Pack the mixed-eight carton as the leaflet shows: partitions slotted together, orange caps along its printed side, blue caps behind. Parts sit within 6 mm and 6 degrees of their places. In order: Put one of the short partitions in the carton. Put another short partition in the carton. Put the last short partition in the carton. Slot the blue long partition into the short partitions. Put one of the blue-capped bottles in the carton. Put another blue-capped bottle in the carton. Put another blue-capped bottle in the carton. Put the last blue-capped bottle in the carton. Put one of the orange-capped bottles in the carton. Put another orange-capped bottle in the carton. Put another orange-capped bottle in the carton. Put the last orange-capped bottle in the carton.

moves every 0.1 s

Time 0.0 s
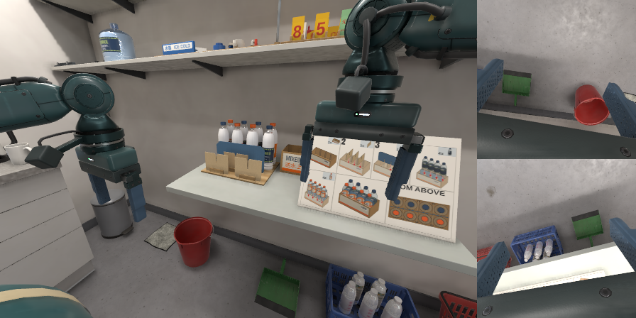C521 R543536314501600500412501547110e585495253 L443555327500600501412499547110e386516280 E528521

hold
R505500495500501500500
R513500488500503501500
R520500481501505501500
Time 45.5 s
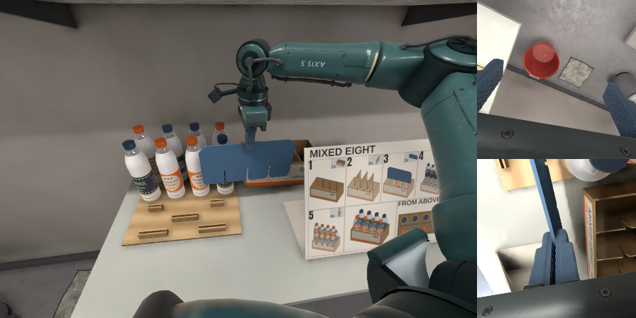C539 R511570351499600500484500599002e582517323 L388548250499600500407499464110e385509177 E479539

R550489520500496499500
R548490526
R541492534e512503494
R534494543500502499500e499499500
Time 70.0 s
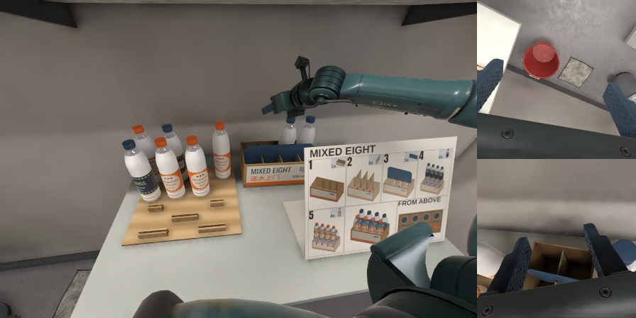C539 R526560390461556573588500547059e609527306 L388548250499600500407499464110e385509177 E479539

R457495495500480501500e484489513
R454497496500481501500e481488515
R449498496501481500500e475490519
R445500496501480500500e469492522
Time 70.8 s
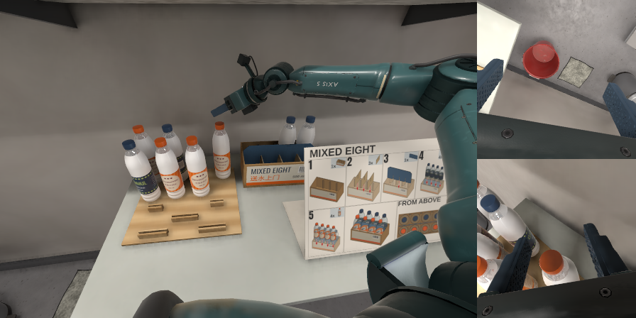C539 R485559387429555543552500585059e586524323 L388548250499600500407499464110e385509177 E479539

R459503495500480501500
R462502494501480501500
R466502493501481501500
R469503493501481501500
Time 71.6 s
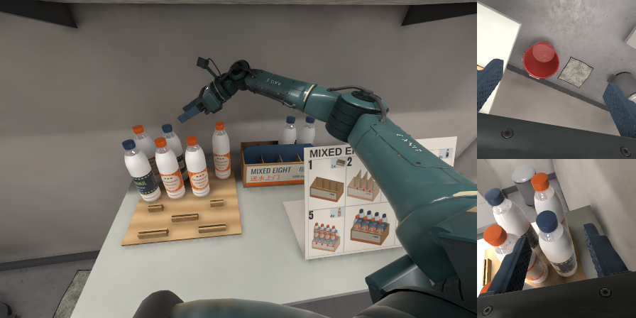C539 R456561382415553497497500600059e556539332 L388548250499600500407499464110e385509177 E479539

R482502494500484501500
R488502495500489501500
R494500497500494500500
hold
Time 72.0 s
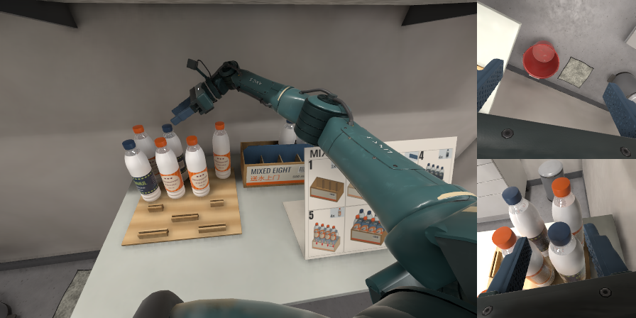C539 R449562379417551479476501597059e542540332 L388548250499600500407499464110e385509177 E479539

hold
hold
R495506499501500500496
R489512498
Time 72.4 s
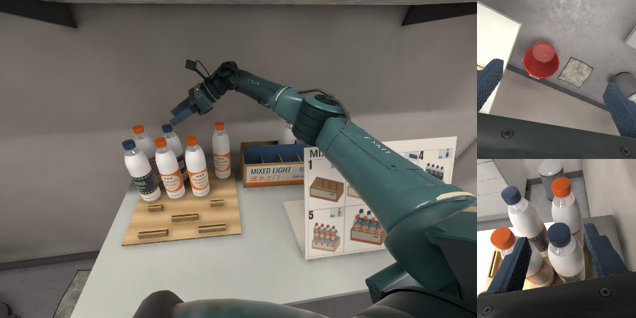C539 R448564379417552479475500597055e541540331 L388548250499600500407499464110e385509177 E479539

R484519496
R481522496500501500500
R483520496
R488514498500500500460
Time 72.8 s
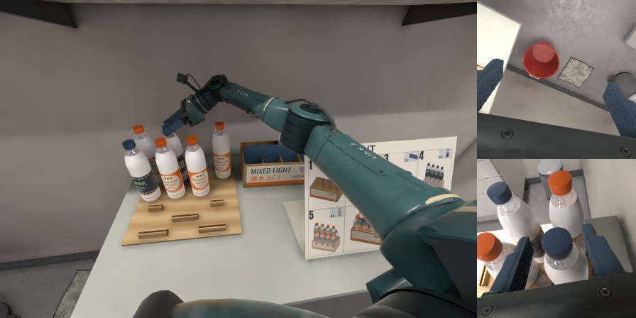C539 R441572377417552479476500597051e535544330 L388548250499600500407499464110e385509177 E479539

R494508499500500500460
R497504499500500500460
R500501500500500500463
hold
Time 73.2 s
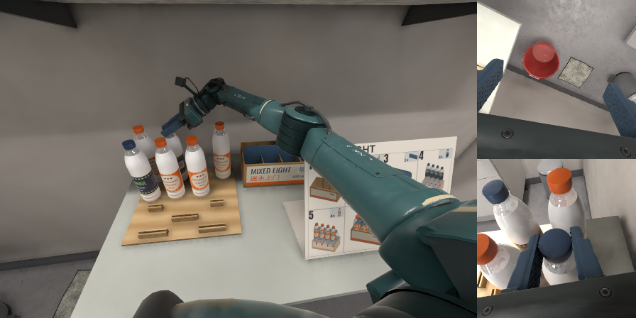C539 R440573377417551479475500597031e533545330 L388548250499600500407499464110e385509177 E479539

hold
R500491501500501500500
R502483502500503500500
R508476507500507501500
R516477511500512501500
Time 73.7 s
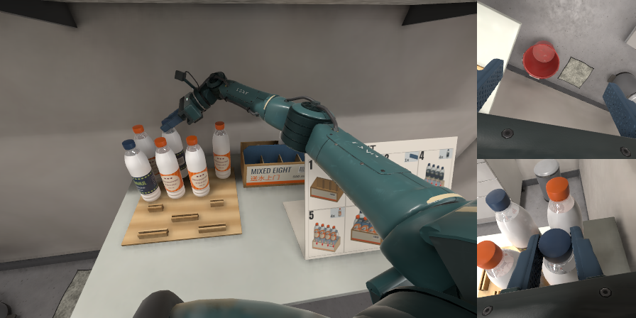C539 R441569377417552481478500598031e537543330 L388548250499600500407499464110e385509176 E479539

R521478515500516501500
R523482516500517500500
R524484517500518500500
R524484517500518500500e532481499
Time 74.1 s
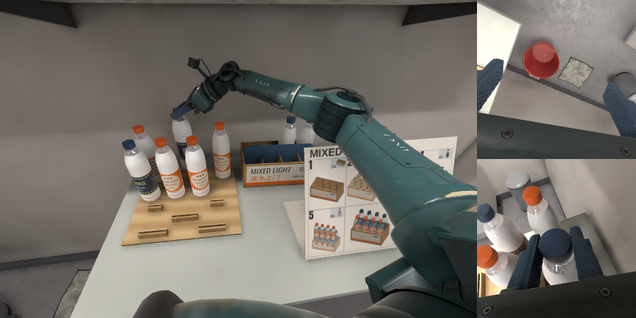C539 R449562384414552501502500600031e554538332 L388548250499600500407499464110e385509176 E479539

R525485516500518501500
R525486517500518501500
R526487517500518500500
R526486517500518500500
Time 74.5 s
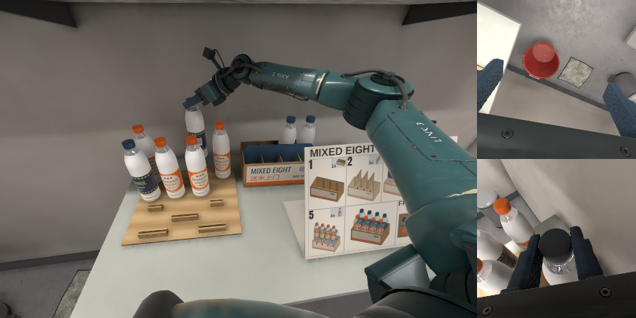C539 R461555392419551527532500595031e565529330 L388547250499600500407499464110e385509176 E479539

R527486517500519500500
R528487518500519500500
R531486518500518500500
R534485518499518501500
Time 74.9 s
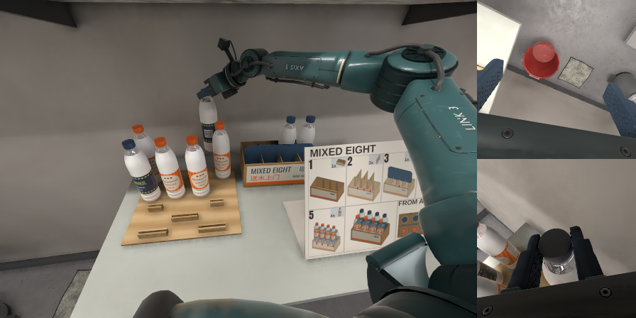C539 R473550400429552548556499583031e572519327 L388547250499600500407499464110e385509177 E479539

R536485515499515501500e514477489
R536487511500513500500e515481489
R534489508500514500500e514484489
R530492506500516500500e511489491
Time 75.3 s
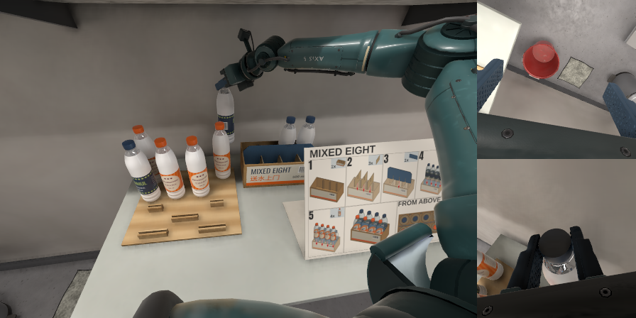C539 R488546406441552562572500569031e578511322 L388548250499600500407499464110e385509177 E479539

R530493504500518500500e512493492
R531494502500519500500e513496493
R533494499500519501500e515500494
R535495497500518501500e518505494
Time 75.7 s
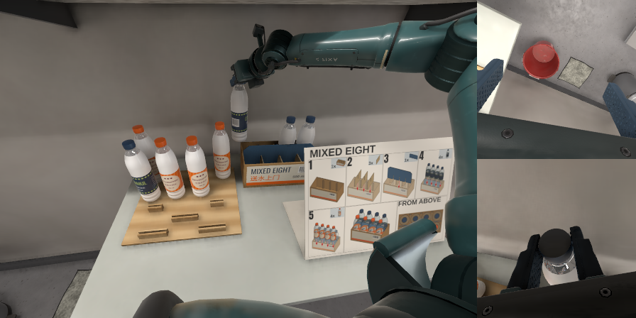C539 R501544407460552575588500547031e583509319 L388548250499600500407499464110e385509176 E479539

R537496494500518501500e518505493
R539498492500519501500
R539498489500518501500
R539499488500517500500
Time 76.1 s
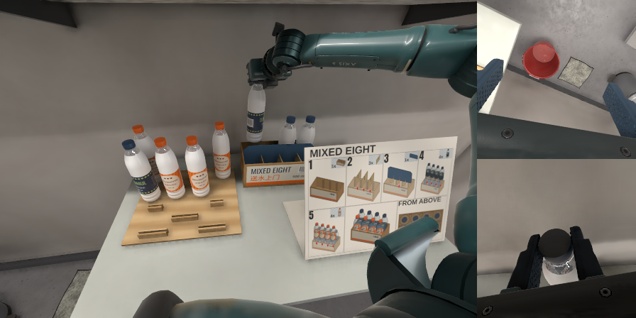C539 R515543405478552583597500525031e591511316 L388548250499600500407499464110e385509176 E479539

R533499489500514500500
R523500492500510500500
R512500495
hold
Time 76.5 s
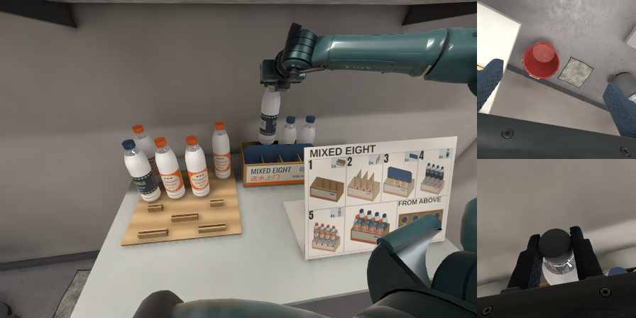C539 R528543401494552585600500507031e595511313 L388548250499600500407499464110e385509177 E479539

R500499499500500500500
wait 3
R499499499
R499499498
hold
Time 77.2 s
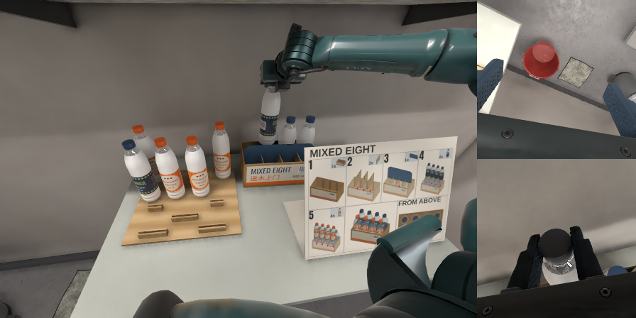C539 R528543400494552585600500507031e595511313 L388548250499600500407499464110e385509176 E479539

R500498499
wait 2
R502501496
R504503493
R504503493e505500496
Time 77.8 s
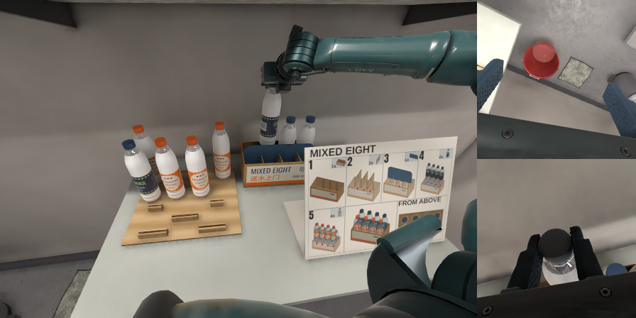C539 R529544399494552585600500507031e597512312 L388548250499600500407499464110e385509176 E479539

R503503495e503499497
R501507497
R501512499
R500518499e502514505
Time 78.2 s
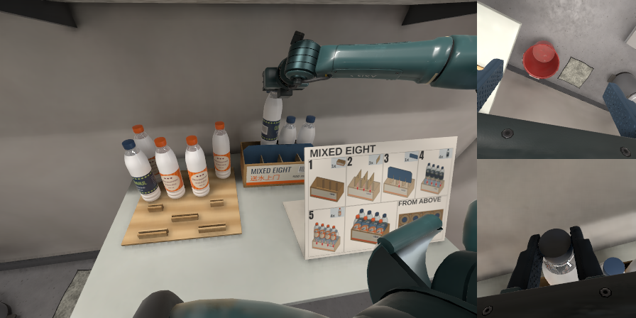C539 R529546398494552585600500507031e598513312 L388547250499600500407499464110e385509177 E479539

R500523499
R501528500
R500532500
R500534499
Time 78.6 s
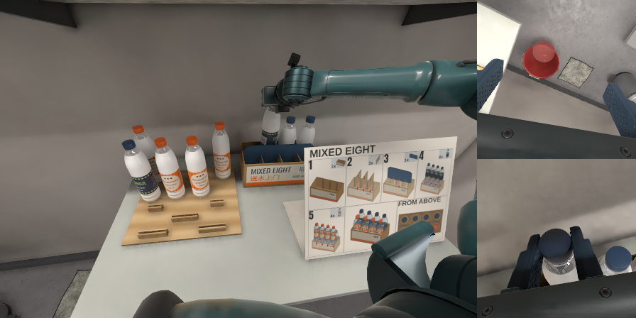C539 R529559398494551586600500507031e598520314 L388548250499600500407499464110e385509177 E479539

R500533498
R500527499e496507505
R500521499
R500512499
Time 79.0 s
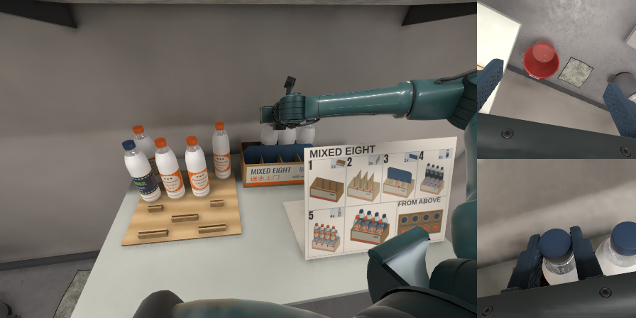C539 R529571398493552585600501507031e597524316 L388548250499600500407499464110e385509176 E479539

R501508499500501499500
R500502499
R500500499500500500500
hold
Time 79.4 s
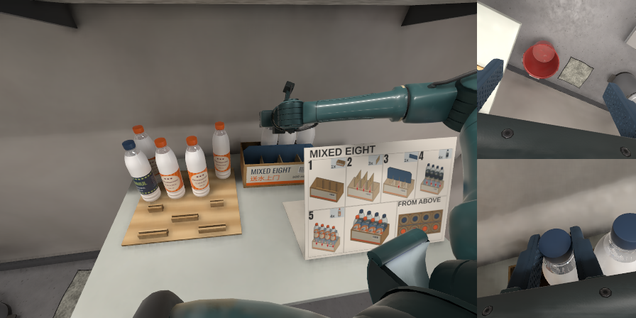C539 R530574398494552586600500507031e597525317 L388548250499600500407499464110e385509177 E479539

hold
R499499500500500500521
R499498500
R500498499
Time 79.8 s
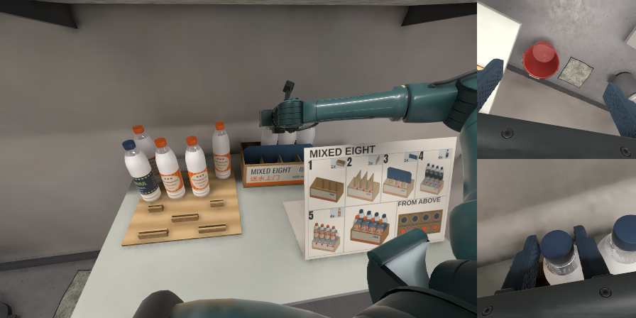C539 R529574398494551586600500507038e597525317 L388548250499600500407499464110e385509177 E479539

R501498498
R501492494
R501485489
R494480483
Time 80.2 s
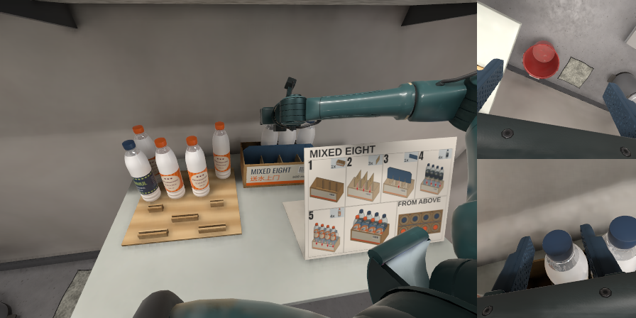C539 R530571396494551586600500507052e599524315 L388548250499600500407499464110e385509177 E479539

R485479479500500500506e496488499
R470483477e483484507
R459490476e473483513
R454495476e464486517
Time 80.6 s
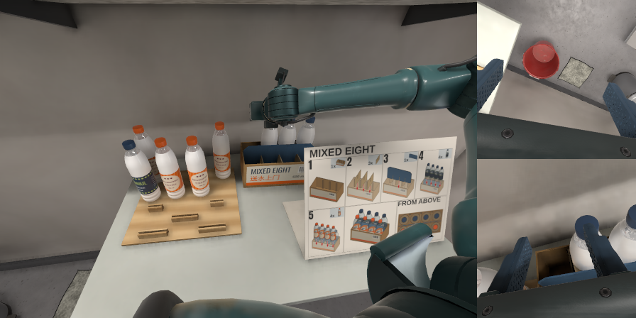C539 R518563386494551586600500507058e592518318 L388548250499600500407499464110e385509177 E479539

R453497477e460489517
R452498478e457489515
R451499479e454490513
R451500480500499500500e453492511
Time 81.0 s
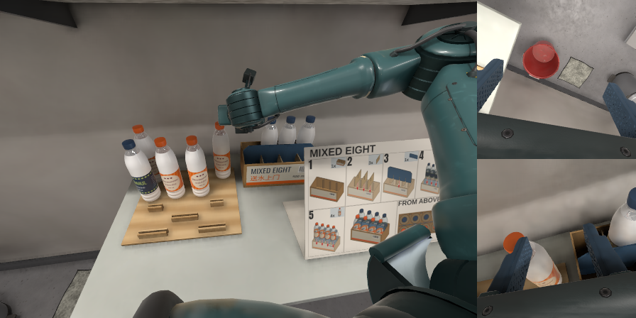C539 R498562376494551586600500507058e574513324 L388547250499600500407499464110e385509177 E479539

R451500480e453496509
R452501480500499500500e452496505
R451501479500499500500
R451500479501497501500
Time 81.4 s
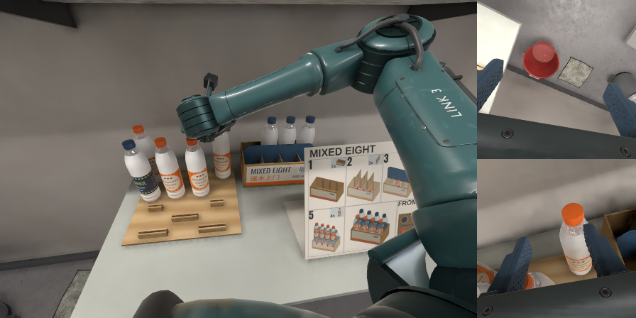C539 R478563368493551586600500508058e553511327 L388548250499600500407499464110e385509177 E479539

R451501479502496501500
R450501481504494501500e456502495
R450501481505492500500e458502492
R449500481506490501500e461504491
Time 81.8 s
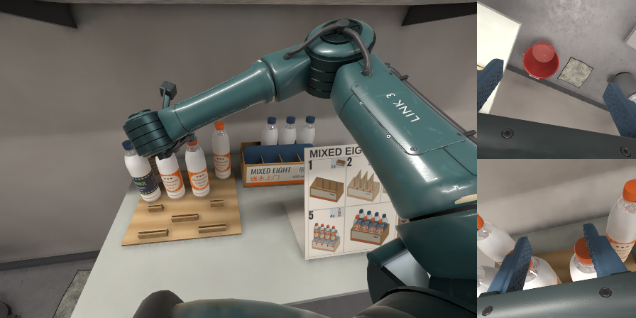C539 R459563360487548587599500515058e535513325 L388548250499600500407499464110e385509177 E479539

R449500482507489502500e464506490
R447500482508487502500
R449500482508487502500
R459499485506489502500
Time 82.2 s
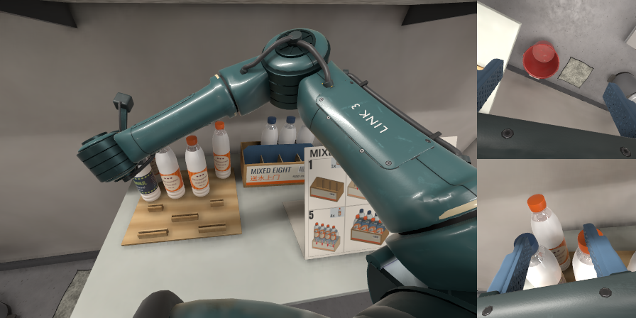C539 R434563351470537588594500533058e520516320 L388547250499600500407499464110e385509177 E479539

R471500490505491502500
R484500496
R495500499
hold
